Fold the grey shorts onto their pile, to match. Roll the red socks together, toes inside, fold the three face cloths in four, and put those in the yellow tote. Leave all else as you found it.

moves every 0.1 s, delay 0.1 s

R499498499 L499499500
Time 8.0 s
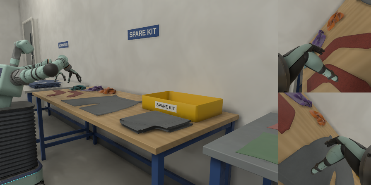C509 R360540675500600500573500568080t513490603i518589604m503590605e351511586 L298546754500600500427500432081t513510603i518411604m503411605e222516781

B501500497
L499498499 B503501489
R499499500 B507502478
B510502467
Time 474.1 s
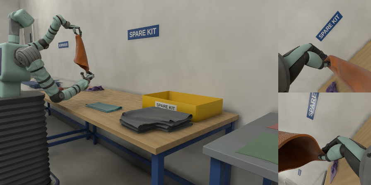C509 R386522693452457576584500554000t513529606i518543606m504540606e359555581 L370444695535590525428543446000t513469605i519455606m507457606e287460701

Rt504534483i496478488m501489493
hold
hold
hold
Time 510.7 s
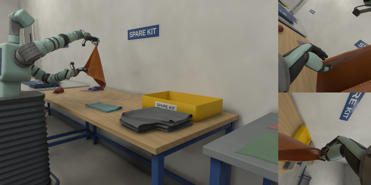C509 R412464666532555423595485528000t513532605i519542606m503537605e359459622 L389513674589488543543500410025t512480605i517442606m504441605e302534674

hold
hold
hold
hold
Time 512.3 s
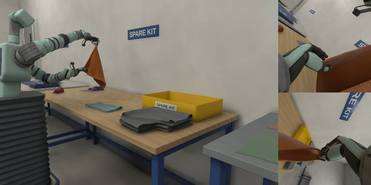C509 R412464666532555423595485528000t513532605i519542606m503537605e359459622 L389513674589488543543500410025t512480605i517442606m504441605e302534674

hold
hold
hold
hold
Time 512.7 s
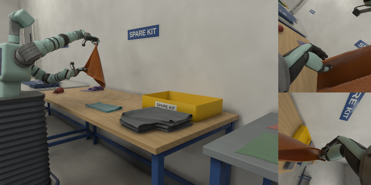C509 R412464666532555423595485528000t513532605i519542606m503537605e359459622 L389513674589488543543500410025t512480605i517442606m504441605e302534674

L497499498
L495499497
L493500496
L491500495
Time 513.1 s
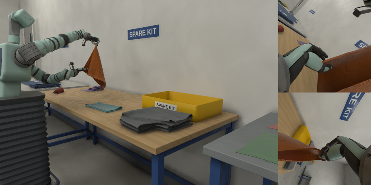C509 R412464666532555423595485528000t513532605i519542606m503537605e359459622 L388513674589488543543500410025t512480605i517442606m504441605e302534674

L491501495
L491501495
L491501495
L491501495
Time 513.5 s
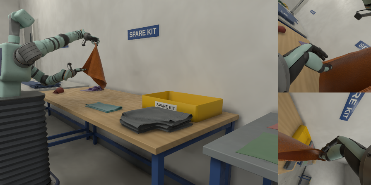C509 R412464666532555423595485528000t513532605i519542606m503537605e359459622 L384514672589488543543500410025t512480605i517442606m504441605e299537673

L493500496500500500500
L495499497
L497499498
hold
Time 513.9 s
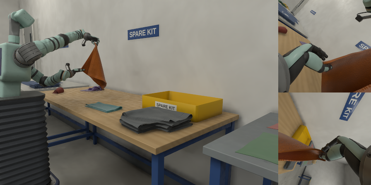C509 R412464665532555423595485528000t513532605i519542606m503537605e359459622 L381515671589488543543500410025t512480605i517442606m504441605e297539672

hold
L499498499
hold
hold
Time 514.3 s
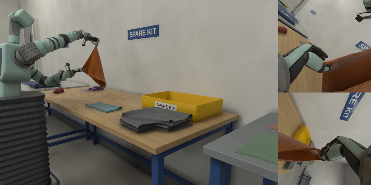C509 R412464666532555423595485528000t513532605i519542606m503537605e359459622 L381515671589488543543500410025t512480605i517442606m504441605e297540672

hold
hold
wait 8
L500499499t500494500i500506500m500505500
L501498500
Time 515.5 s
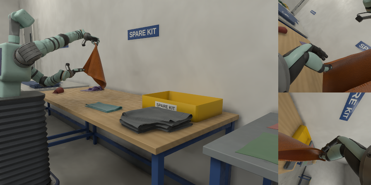C509 R412464666532555423595485528000t513532605i519542606m503537605e359459622 L381515671589488543543500410025t512479605i517442606m504441605e297540672

Lt500494500i500506500m500505500
Lt500495500i500507500m500505500
Lt500495500i500506500m500505500
Lt500495500i500507500m500505500
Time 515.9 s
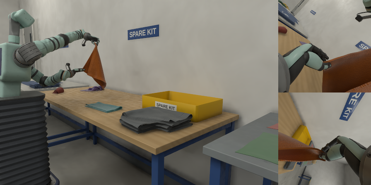C509 R412464666532555423595485528000t513532605i519542606m503537605e359459622 L382515671589488543543500410013t513473605i517449606m504447605e297539673

Lt500495500i500507500m500506500
Lt500495500i500507499m500506500
Lt500493500i500508498m500506500
Lm500506499
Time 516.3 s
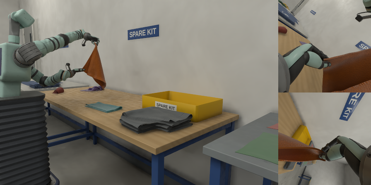C509 R412464666532555423595485528000t513532605i519542606m503537605e359459622 L382515671589488543543500410003t513470606i518455606m504455606e297539673

Lt500496498i500504498m500506499
Lt501488496i499507497m500503498
Lt502476491i498515494m500506496
Lt504466485i497521490m501508494
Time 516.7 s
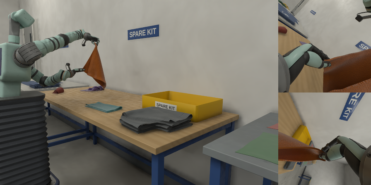C509 R412464666532555423595485528000t513532605i519542606m503537605e359459622 L382515671589488543543500410000t512470606i518455606m503458606e297539673

Lt504463482i497523488m501510494
hold
Li496523488m499509495
hold
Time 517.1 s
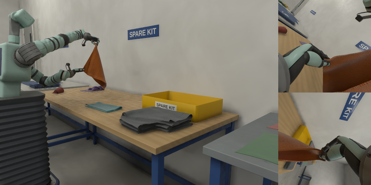C509 R412464666532555423595485528000t513532605i519542606m503537605e359459622 L382515671589488543543500410000t512468606i518455606m503459605e297539673

hold
hold
hold
hold
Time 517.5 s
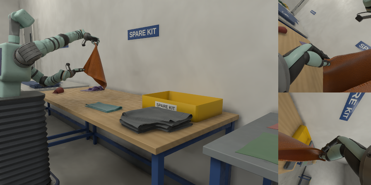C509 R412464666532555423595485528000t513532605i519542606m503537605e359459622 L382515671589488543543500410000t512467606i519455606m504458605e297539673

hold
hold
hold
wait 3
R498500497501499500500 L498498501500503499500
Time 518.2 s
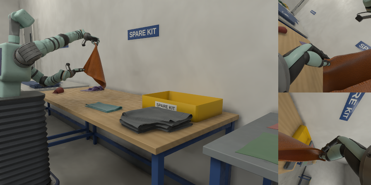C509 R412464666532555423595485528000t513532605i519542606m503537605e359459622 L382515671589488543543500410000t512467606i519455606m504458605e297539673

R498501497503499501500 L496498505501506497500
R497502497505498501500 L494498509501509495500e488486530
R496504497505497502500 L493497512501512495500
R496504497506497502500 L492496513501513494500
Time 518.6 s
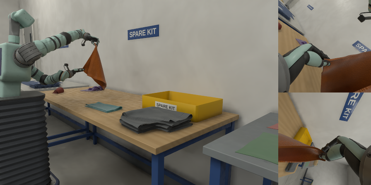C509 R412465666533559427594484530000t513532605i519542606m503537605e365457619 L380514674593482533533499406000t512467606i519455606m504458605e294536680

R495504497506497502500e512489488 L492496513501513494500
R495504496506497502500e510488489 L492496512501514494500
R495504496506497502500e510491489 L492496511501514494500
R496504496507497502500e511493489 L492496512501513494500
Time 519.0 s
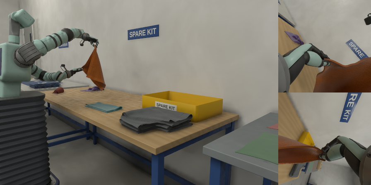C509 R410468666535565433593484533000t513532605i519542606m503537605e371451613 L377513678595475516516498401000t512467606i519456606m504458605e285529694

R497504496507497502500e510493490 L493496512501513494500
R497505496506497503500e508493490 L493496511501513494500
R496505496506497503500 L492495511501513494500
R496505496506497503500 L492495511501514496500
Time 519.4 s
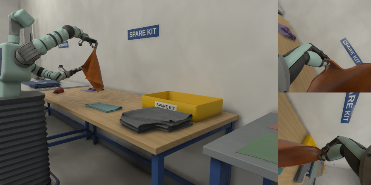C509 R409471665536573442592484537000t513532605i519542606m503537605e375447608 L374512684593465494493499400000t512467606i519456606m504458605e275521702

R497506495506496503500 L492495511501515498500
R497506495506496503500 L492494511500515500500
R496507495506496503500 L491493512500514500500
R496507495506495503500 L491493512500514500500
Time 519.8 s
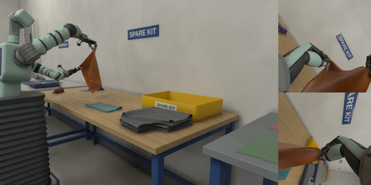C509 R408475664536579451590484541000t513532605i519542606m503537605e381445602 L370510689589462473471500404000t512467606i519456606m504458605e265512709

R496507494506495504500 L491494511500515500500
R496507494506496504500 L492493511500515500500
R496507494506496503500 L493493510500515500500
R496507494506495503500 L494494508500515500500
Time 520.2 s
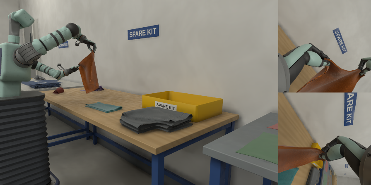C509 R406478663536584460588484545000t513532605i519542606m503537605e386445596 L367508693582462457453500412000t511467606i519456606m504458605e256504712

R496506494506495504500 L495495507501514500500e493485503
R497506494506496504500 L495495506503511503500e494482503
R497506495505496503500 L496494504506507506500
R497505495504497503500 L496493502509504508500
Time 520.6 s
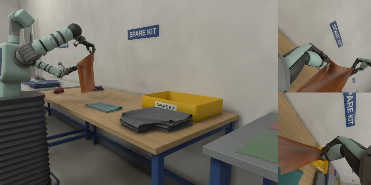C509 R405483661534590471585484551000t513532605i519542606m503537605e392447590 L364506696572466439436500423000t511467606i519456606m504458605e252497713

R496505494504497503500 L495493501510503510500
R497505494505497503500 L495494501510502511500
R497505495504497503500 L496493501511501510500
R497506495504497503500 L496493500511502510500
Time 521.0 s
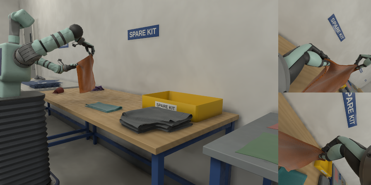C509 R403485660531593479583484554000t513532605i519542606m503537605e395449586 L362505698573487433433502426000t511467606i519456606m504458605e248488714

R497505495504496504500e511513491 L496494500511502510500
R498504495504496504500e511514492 L497494499511502510500
R498505494504497503500 L497493498511502510500
R497505494504497503500 L496494498511501510500
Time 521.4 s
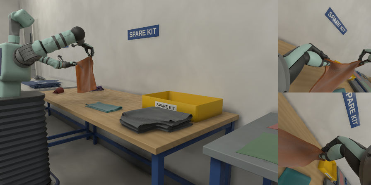C509 R402488659528595486580485558000t513532605i519542606m503537604e399453582 L361504698572509431431503428000t511467606i519456606m504458605e244480713

R496505495504497503500 L496495497510501510500
R497504495504497503500 L496494497510502510500
R497504495504497503500 L497494497511502510500e498493499
R497504495504496503500 L498495496511502510500e499494500
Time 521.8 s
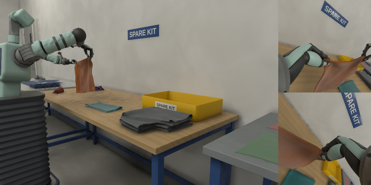C509 R400491657524597493578485560000t513532605i519542606m503537604e402456578 L359503698567530433429504430000t511467606i519456606m504458605e242473712

R497505495504496503500 L498495495511502511500
R497503494504497503500 L497495494511501510500
R496505493503498503500 L496496494511499509500
R496504494503498503500 L496495495512498509500
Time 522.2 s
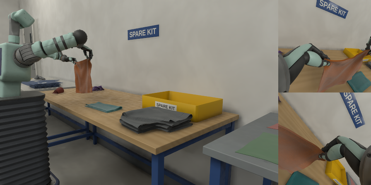C509 R399493656521598499576485563000t513532605i519542606m503537604e405459573 L358502697561548437427504432000t511467606i519456606m504458605e241469711

R495504495502498503500 L496496495512497509500
R495504495502498503500 L496496495511497509500
R496504495503498503500 L496496495511497509500
R496504494503498503500 L496496494512498509500
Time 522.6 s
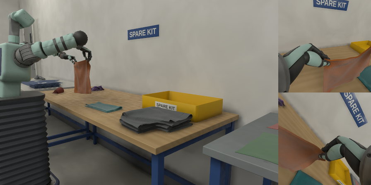C509 R397496654516599504574485565000t513532605i519542606m503537604e407462570 L356501696555568451430506429000t511467606i519456606m504458605e242465710

R495504494502498503500 L496496493512498509500
R495504494502498503500 L496496493511497509500
R495503494503498503500 L495497494512497509500
R494503494503497502500 L495497494512498509500
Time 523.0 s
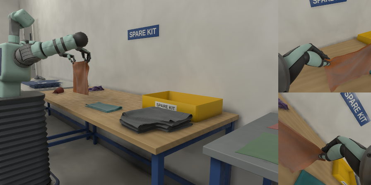C509 R395498652512599508573486567000t513532605i519542606m503537604e408464567 L354501695548581465431509428000t511466605i519456606m504458605e244461709

R495504494502498502500 L496497493511498509500
R496502495502498502500 L497497494509498507500
R496501496 L497498496507498505500
R498500498501500501500 L498498497
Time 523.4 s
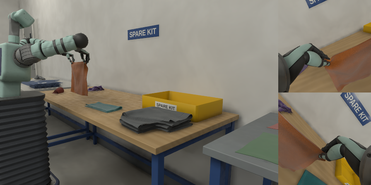C509 R393500650508599512571486569000t513532605i519542606m503537604e409466563 L352500693537591481433513427000t511466605i519456606m504458605e248456708

R499499499500500501500 L499498498501500501500
hold
hold
hold
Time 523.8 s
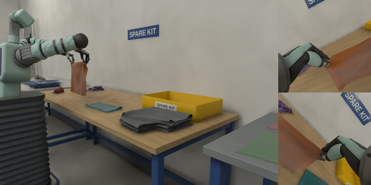C509 R393501650507599512571486569000t513532605i519542606m503537604e409466563 L352501693536592483433513427000t511466605i519456606m504458605e250455707

hold
hold
R499498500
hold
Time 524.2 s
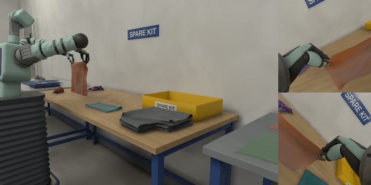C509 R393501650507599512571486569000t513532605i519542606m503537604e409466563 L352501693536592483433513427000t511466605i519456606m504458605e250455707

hold
hold
hold
hold
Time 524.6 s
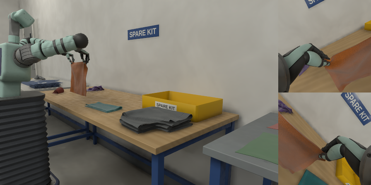C509 R393501650507599512571486569000t513532605i519542606m503537604e409466563 L352501693536592483433513427000t511466605i519456606m504458605e250455707

hold
hold
hold
hold
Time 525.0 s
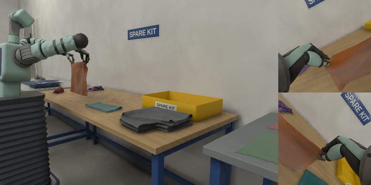C509 R393501650507599512571486569000t513532605i519542606m503537604e409466563 L352501693536592483433513427000t511466605i519456606m504458605e250455707

hold
hold
hold
hold
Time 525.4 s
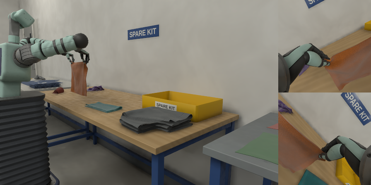C509 R393501650507599512571486569000t513532605i519542606m503537604e409466563 L352501693536592483433513427000t511466605i519456606m504458605e250455707

R499500498 L498499499
R496504496 L496504496
R493509493501500501500 L493510493500500501500
R492515491501500502500 L491515491500501502500
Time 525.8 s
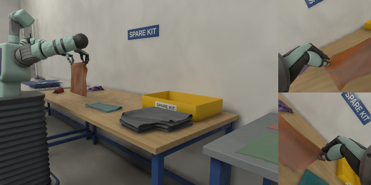C509 R392502649507599512571486569000t513532605i519542606m503537604e409466563 L351502692536592483433513427000t511466605i519456606m504458605e249456707

R492519490500500503500 L491519491500501503500
R494519493499500503500 L494520494500501503500
R497518496500500502500 L498518497
R502515502500500502500 L502515502500500502500
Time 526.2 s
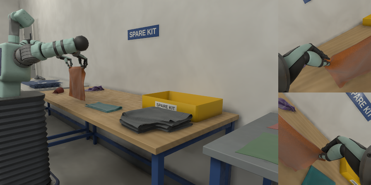C509 R389511646503599512572489569000t513532605i519542606m503537604e410470561 L348511689532593483431510428000t511466605i519456606m504458605e249458708

R507513507499499502500 L507512507500500502500
R513511512499499501500 L513511512499501501500
R517510515499500501500 L517510515499501501500
R518510516499500501500 L517510516
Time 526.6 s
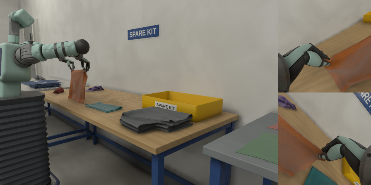C509 R394517650501599511572492569000t513532605i519542606m503537604e411475562 L352517693530594481431507428000t511466605i519456606m504458605e253462710

R517511516 L517510516500500500500
R515511514500500500500 L515511515500500500500
R514512512 L513512513
R513513512 L513513512
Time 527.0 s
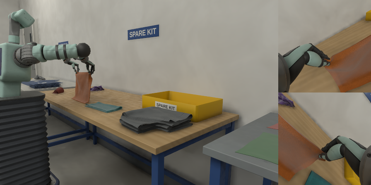C509 R400522657500600509572494569000t513532605i519542606m503537604e411480566 L359522700528594480430506429000t511466605i519456606m504458605e259466711

R513514512 L513514512
R512514511 L512515511
R512515511 L512515511
R512515511 L511515511
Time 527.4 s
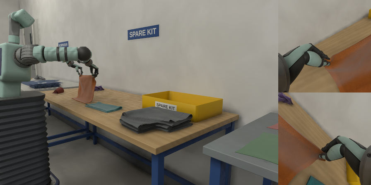C509 R406529662500600509572494569000t513532605i519542606m503537604e411485570 L365529705528594480430506429000t511466605i519456606m504458605e264471712

R512515510502500499500 L511515511501500499500
R511516510503500498500 L511516511502499498500
R512517511503500497500 L512517510503498497500e513515499
R511518510503500497500 L511518509503498497500e512517499
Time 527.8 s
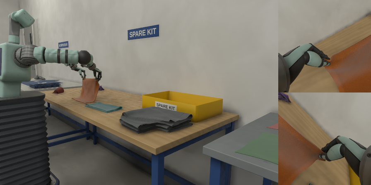C509 R412537668502599511572491569000t513532605i519542606m503537604e410491573 L371537711530594482431508428000t511466605i519456606m504458605e269477712

R508518508504501496500 L508519508504499497500e510518499
R503519503505501496500 L503519504504498496500
R498518498505500495500 L498518498504497495500
R493519492505500494500 L492519492505497495500
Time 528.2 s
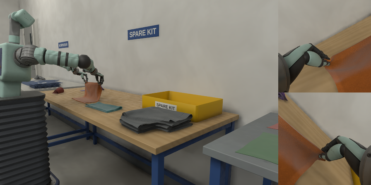C509 R416546671507598517571483568000t513532605i519542606m503537604e409498574 L374546715535593487434515427000t511466605i519456606m504458605e273484711

R489519489506501494500 L489519489506498494500
R487519488506501494500 L487518488506497494500
R486518488506500494500 L487517488506497494500
R486516487506500494500 L487517487506497494500
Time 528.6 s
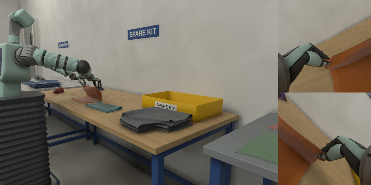C509 R412555667516596525570471565000t513532605i519542606m503537604e408506570 L370555710543590497438527426000t511466605i519456606m504457606e269495712

R486515486506501494500 L486516486506497494500e492525497
R486515485506501494500e495519490 L485515485506497494500e492524496
R485514486506501494500e494518490 L485514485505497494500e491524495
R487510488505500495500e494516492 L488510488505498495500
